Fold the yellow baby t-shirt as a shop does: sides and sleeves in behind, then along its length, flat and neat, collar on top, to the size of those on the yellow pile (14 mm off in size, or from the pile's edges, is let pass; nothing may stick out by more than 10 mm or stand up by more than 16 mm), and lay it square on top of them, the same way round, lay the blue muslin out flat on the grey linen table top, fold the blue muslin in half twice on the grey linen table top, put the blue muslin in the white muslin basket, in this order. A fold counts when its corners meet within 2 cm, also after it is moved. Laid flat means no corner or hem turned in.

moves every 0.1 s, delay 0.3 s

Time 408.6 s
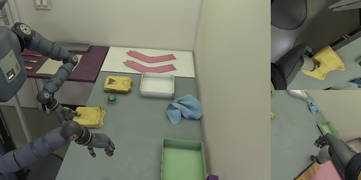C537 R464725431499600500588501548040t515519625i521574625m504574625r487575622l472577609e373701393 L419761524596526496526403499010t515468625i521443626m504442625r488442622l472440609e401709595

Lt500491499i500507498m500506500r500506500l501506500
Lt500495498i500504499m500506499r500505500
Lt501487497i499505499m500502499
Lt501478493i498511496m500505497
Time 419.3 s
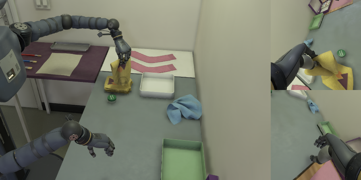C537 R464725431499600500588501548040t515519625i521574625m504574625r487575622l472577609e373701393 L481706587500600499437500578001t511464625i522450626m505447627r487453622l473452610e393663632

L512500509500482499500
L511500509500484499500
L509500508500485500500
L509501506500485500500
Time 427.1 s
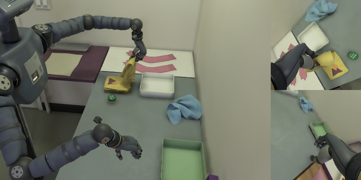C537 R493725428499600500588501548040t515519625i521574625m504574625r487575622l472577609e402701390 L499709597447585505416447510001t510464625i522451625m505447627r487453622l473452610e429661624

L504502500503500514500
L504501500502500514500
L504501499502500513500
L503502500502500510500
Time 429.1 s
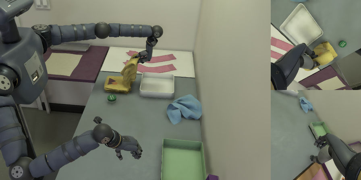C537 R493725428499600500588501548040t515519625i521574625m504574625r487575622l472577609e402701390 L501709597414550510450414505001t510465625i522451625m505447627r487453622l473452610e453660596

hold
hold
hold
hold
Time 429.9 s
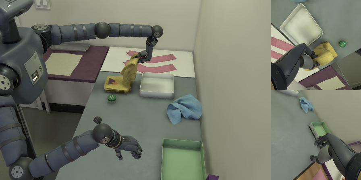C537 R493725428499600500588501548040t515519625i521574625m504574625r487575622l472577609e402701390 L501709597414550510450414505001t510465625i522451625m505447627r487453622l473452610e453660596

hold
hold
hold
hold
hold
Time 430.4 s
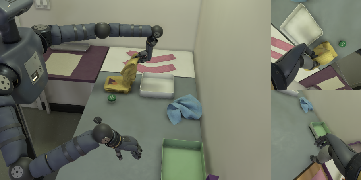C537 R493725428499600500588501548040t515519625i521574625m504574625r487575622l472577609e402701390 L501709597414550510450414505001t510465625i522451625m505447627r487453622l473452610e453660596

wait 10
L499500499
L497500497
L496500495500500499500
L495500494500500498500
L494499493499500498500
L493499491499500498500
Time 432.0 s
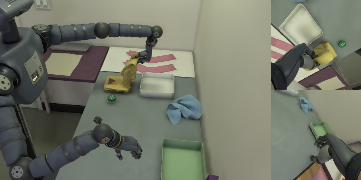C537 R493725428499600500588501548040t515519625i521574625m504574625r487575622l472577609e402701390 L500709596414551510450414505001t510465625i522451625m505447627r487453622l473452610e452660597

L491499490500499497500e491500516
L490499488500499497500e489500516
L488499487499500497500e488500516
L487500485499500496500
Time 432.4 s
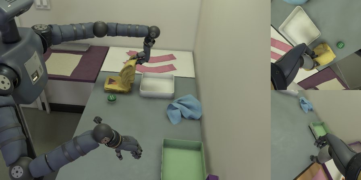C537 R493725428499600500588501548040t515519625i521574625m504574625r487575622l472577609e402701390 L498709592416554509447416506001t510465625i522451625m505447627r487453622l473452610e449661602

L487500484499500496500
L486499482499500496500
L485499481499500495500
L484500479499500495500
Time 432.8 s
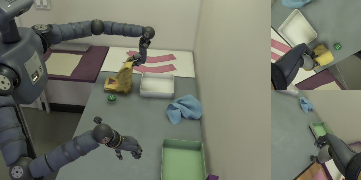C537 R493725428499600500588501548040t515519625i521574625m504574625r487575622l472577609e402701390 L493709586420559509442419506001t510465625i522451625m505447627r487453622l473452610e444662610

L483500478499499495500
L483499478499499494500
L483500477499500494500
L483500477499500494500
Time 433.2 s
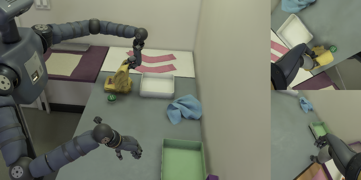C537 R493725428499600500588501548040t515519625i521574625m504574625r487575622l472577609e402701390 L486709577424565508436424507001t510465625i522451625m505447627r487453622l473452610e439663615

L483500477499500495500
L483500477499500495500
L483500476499500495500
L483500476500500495500e500499500
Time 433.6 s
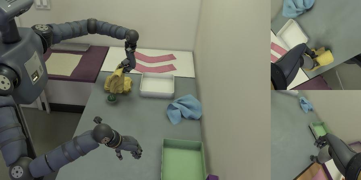C537 R493725428499600500588501548040t515519625i521574625m504574625r487575622l472577609e402701390 L479710567431572507428431508001t510465625i522451625m505447627r487453622l473452610e435664619

L483501476500500495500e502499498
L482501475499500496500e503501497
L481501474499499497500
L481500474499500497500
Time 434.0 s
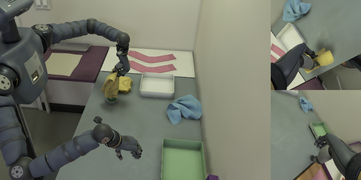C537 R493725428499600500588501548040t515519625i521574625m504574625r487575622l472577609e402701390 L472710556437577507423437508001t510464625i522451625m505447627r487453622l473452610e434664619

L481501474499500497500
L481501474499500497500
L482501474500500496500
L483502474500500496500
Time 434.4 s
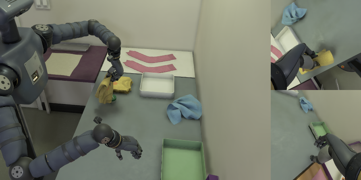C537 R493725428499600500588501548040t515519625i521574625m504574625r487575622l472577609e402701390 L463711545441581506420441509001t510464625i522451625m505446627r487453622l473452610e436665617

L483502475499500497500
L484502476499500497500
L486502477500500496500
L488503477500500496500
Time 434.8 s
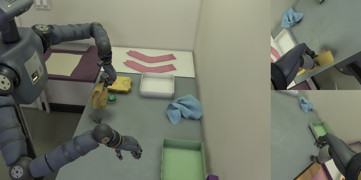C537 R493725428499600500588501548040t515519625i521574625m504574625r487575622l472577609e402701390 L456712533446584506416446509000t510464625i522451625m505446627r487453622l473452610e441667612

L491504478499500497500e511503482
L493505480499500497500e510502482
L495510481500500500500
L496517481500500503500
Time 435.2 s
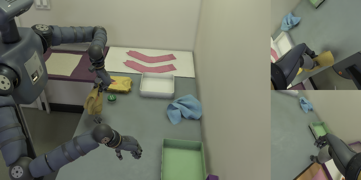C537 R493725428499600500588501548040t515519625i521574625m504574625r487575622l472577609e402701390 L450713523451587505414451509000t510464625i522451625m505446627r487453622l473452610e446670604

L497523483500500504500
L498527486500500504500
L502527492500500505500
L507524497501500506500
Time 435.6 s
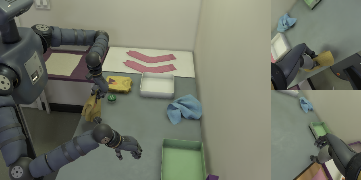C537 R493725428499600500588501548040t515519625i521574625m504574625r487575622l472577609e402701390 L448719514450586505414450509000t510464625i522451625m505446627r487453622l473452610e450673596

L514522498501500507500
L519522498501500508500
L524521498501500508500
L527520498501500508500
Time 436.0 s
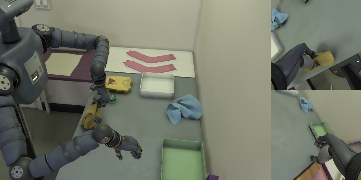C537 R493725428499600500588501548040t515519625i521574625m504574625r487575622l472577609e402701390 L450730511442581506419442509000t510464625i522451625m505446627r487453622l473452610e450679592

L527518497500500507500
L526516497500500506500
L524515498501499506500
L522514497501499505500e505500482
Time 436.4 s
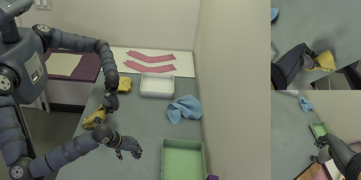C537 R493725428499600500588501548040t515519625i521574625m504574625r487575622l472577609e402701390 L460739510432573508427432508001t510464625i522451625m505446627r487453622l473452610e451682587

L521512497501500504500
L521510498500500504500
L519510498500500504500
L517509498500500503500
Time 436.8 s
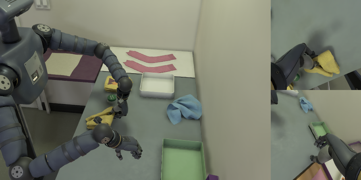C537 R493725428499600500588501548040t515519625i521574625m504574625r487575622l472577609e402701390 L470745509426566508434425507000t510464625i522451625m505446627r487453622l473452610e453684579

L516507498500500503500
L515506499501500503500
L513505499501500502500
L511504499500500502500
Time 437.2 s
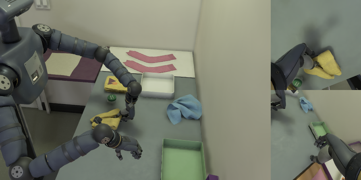C537 R493725428499600500588501548040t515519625i521574625m504574625r487575622l472577609e402701390 L479749508422562508439421507000t510464625i522451625m505446627r487453622l473452610e454685571

L510503499
L508502499500500501500
L506501499
L504501499
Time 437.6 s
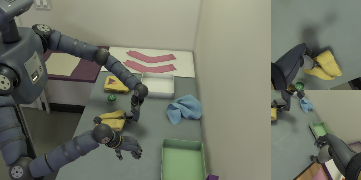C537 R493725428499600500588501548040t515519625i521574625m504574625r487575622l472577609e402701390 L484752507419558508442419506000t510464625i522451625m505447627r487453622l473452610e455685563

hold
hold
L500500501
hold
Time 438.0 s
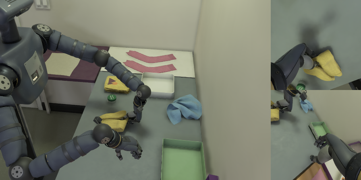C537 R493725428499600500588501548040t515519625i521574625m504574625r487575622l472577609e402701390 L487752507419558508443418506000t510464625i522451625m505447627r487453622l473452610e455684559

hold
hold
hold
L500500500500500501500
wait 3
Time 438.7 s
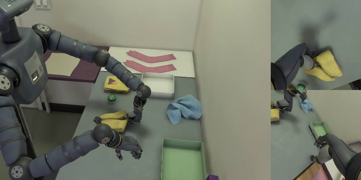C537 R493725428499600500588501548040t515519625i521574625m504574625r487575622l472577609e402701390 L487752507419558508443418506000t510464625i522451625m505447627r487453622l473452610e455684559

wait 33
Li498513494l499499500
L501500500t507482494i499503498m499502497r499493500l498493501
L503499500t506501498i500487501m499488499r499479502l497483501
L504499499t506513499i501478500m499484499r500480500l500479500
L504499499t505517499i500480499m500486498l501484499
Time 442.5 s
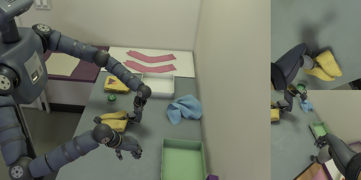C537 R493725428499600500588501548040t515519625i521574625m504574625r487575622l472577609e402701390 L487752507418557508443418506001t509465625i520452625m505446627r487453622l472451610e455684558

L504499499t502515500i500486499m500490499r501492498
L503499499t500506500i500495500m500496500r500494499l501494499
L503500500t500501500r500496500
L504499500i500501500
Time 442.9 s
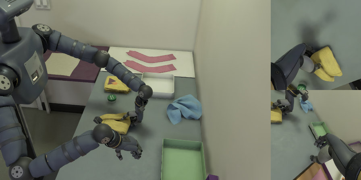C537 R493725428499600500588501548040t515519625i521574625m504574625r487575622l472577609e402701390 L489752507418557508443418506031t515476624i521430625m504430625r487432622l472430610e455684556

L504499500i500501500
L503499499
L502500500
hold
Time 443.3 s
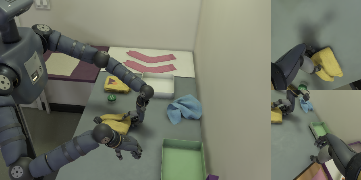C537 R493725428499600500588501548040t515519625i521574625m504574625r487575622l472577609e402701390 L490752507418557508443418506037t515479624i521427625m504428626r487427622l472425609e455683554

hold
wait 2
L501500500
L503500500500500499500
L505499499
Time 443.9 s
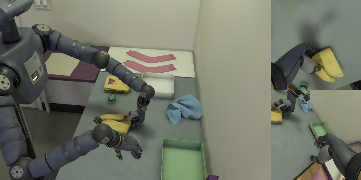C537 R493725428499600500588501548040t515519625i521574625m504574625r487575622l472577609e402701390 L491752507418557508443418506036t515479624i521428625m504428626r487427622l472425609e455683553

L507499499500500499500
L508499499500500498500
L510498500500500498500
L511498500500500498500
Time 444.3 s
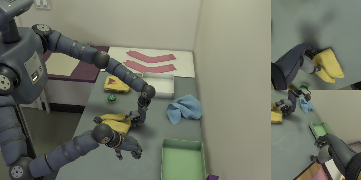C537 R493725428499600500588501548040t515519625i521574625m504574625r487575622l472577609e402701390 L493752507419558508442418506036t515479624i521428625m504428626r487427622l472425609e456683551

L511498499500501497500
L511497500500501496500
L510495502500501496500
L506494503497503495500
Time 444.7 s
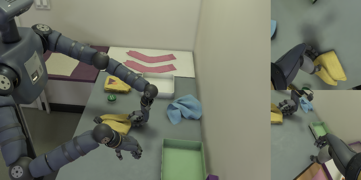C537 R493725428499600500588501548040t515519625i521574625m504574625r487575622l472577609e402701390 L497751506421560508440420506036t515479624i521428625m504428626r487427622l472425609e456681546

L502493504495505493500
L500490507493508491500
L499486509491510491500e502497547
L499483510490511491500e500495544
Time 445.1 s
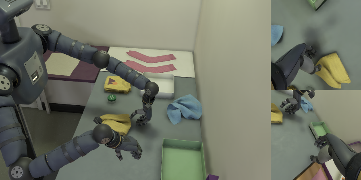C537 R493725428499600500588501548040t515519625i521574625m504574625r487575622l472577609e402701390 L501749507426566510435425511036t515479624i521428625m504428626r487427622l472425609e456679547

L499482510490511490500e497496542
L500482511490511490500
L499483512490511491500
L499485512490511491500
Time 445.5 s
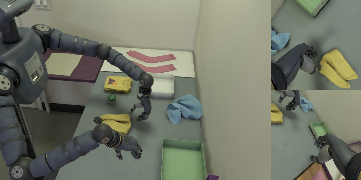C537 R493725428499600500588501548040t515519625i521574625m504574625r487575622l472577609e402701390 L501743511438578511428438531036t515479624i521428625m504428626r487427622l472425609e457679567

L499489512490511490500
L500494511492511492500
L499497510494512493500
L498499509495513494500
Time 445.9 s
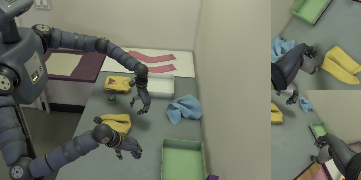C537 R493725428499600500588501548040t515519625i521574625m504574625r487575622l472577609e402702390 L502737516453588507426456551036t515479624i521428625m504428626r487427622l472425609e454678583

L496500508496513495500
L494500509496513495500
L493499510496513495500
L491500510497513495500
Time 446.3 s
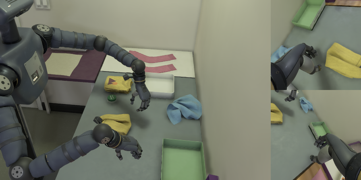C537 R493725428499600500588501548040t515519625i521574625m504574625r487575622l472577609e402702390 L501736520464593507434469568036t515479624i521428625m504428626r487427622l472425609e450679592

L490500509497513495500
L488500509496513496500
L486500509496513496500e490499516
L485499510497513495500
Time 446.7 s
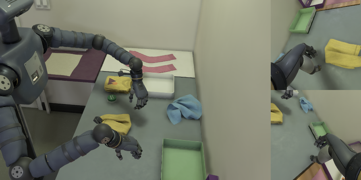C537 R493725428499600500588501548040t515519625i521574625m504574625r487575622l472577609e402702390 L498736525473596509447478582036t515479624i521428625m504428626r487427622l472425609e446680598

L484499510497513495500
L483500510496513495500
L483500510496513495500
L483500510497512495500
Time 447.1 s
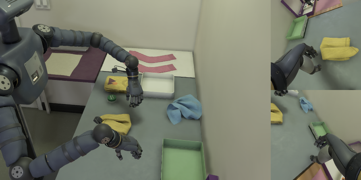C537 R493725428499600500588501548040t515519625i521574625m504574625r487575622l472577609e402702390 L492735529482598508463486592036t515479624i521428625m504428626r487427622l472425609e442680605

L482500509497511496500
L483500508497511497500
L485500507497510497500
L487500506498508497500
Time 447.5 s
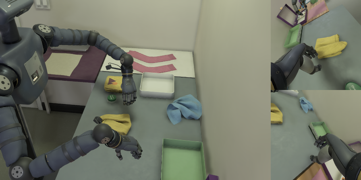C537 R493725428499600500588501548040t515519625i521574625m504574625r487575622l472577609e402702390 L485735533492600505481493598036t515479624i521428625m504428626r487427622l472425609e436681612

L488500505498507497500
L491500504499506498500
L492500503499505499500
L494500503499503499500
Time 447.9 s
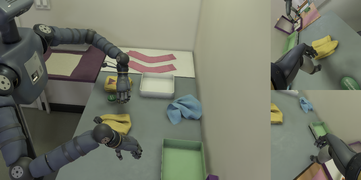C537 R493725428499600500588501548040t515519625i521574625m504574625r487575622l472577609e402702390 L479735536497600502495498600036t515479624i521428625m504428626r487427622l472425609e431680617

L496500502499502499500
L498500501
hold
hold
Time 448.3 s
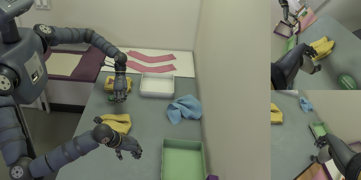C537 R493725428499600500588501548040t515519625i521574625m504574625r487575622l472577609e402702390 L476735537500600501501499600036t515479624i521428625m504428626r487427622l472425609e428680620

hold
R500500501500499500500
R500499504501497499500
R500498509502495498500
R500497513503493496500e500498499
R500496517504490495500e500497498
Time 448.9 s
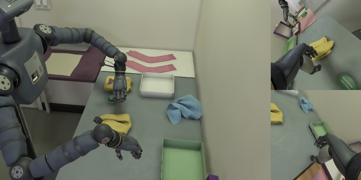C537 R493725428499600500587501549040t515519625i521574625m504574625r487575622l472577609e402702390 L476736537500600500502500600036t515479624i521428625m504428626r487427622l472425609e427680620

R499495521504487494500e501497498
R499493525505486493500e501498499
R499491528507485491500e500498499
R498489530509484489500e500498498
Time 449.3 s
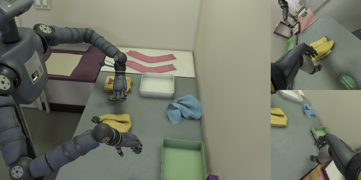C537 R493724434504600504581494558040t515519625i521574625m504574625r487575622l472577609e402701390 L476735537500600500502500600036t515479624i521428625m504428626r487427622l472425609e427680620

R497487532510483488500e500498498
R497484533511484487500e501497499
R497481533512485485500e501497498
R497479532513487484500e500497498
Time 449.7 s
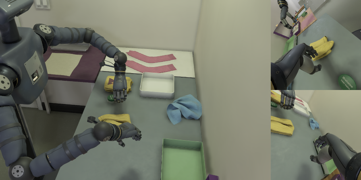C537 R493720447515597517564477574040t515519625i521574625m504574625r487575622l472577609e402700389 L476736537500600500502500600036t515479624i521428625m504428626r487427622l472425609e427680620

R497477531514489484500e500497498
R499476527514492483500e500497498
R501476523514496483500e500498498
R504476519514500484500e500497498
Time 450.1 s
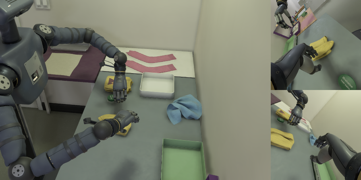C537 R492712462530587538538452579040t515519625i521574625m504574625r487575622l472577609e403699388 L476736537500600500502500600036t515479624i521428625m504428626r487427622l472425609e427680620

R506479514513503486500e500497498
R509483508512507488500e500497498
R512487503510510491500e500497497
R514491499507513494500e501497498
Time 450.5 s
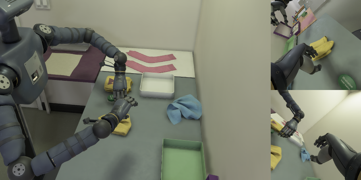C537 R493700474547567557518429569040t515519625i521574625m504574625r487575622l472577609e403697387 L476736537500600500502500600036t515479624i521428625m504428626r487427622l472425609e427680620

R515495496505515497500e502497499
R515499494503515500500e503497500
R514503494500515503500
R511507495498514506500e505496500
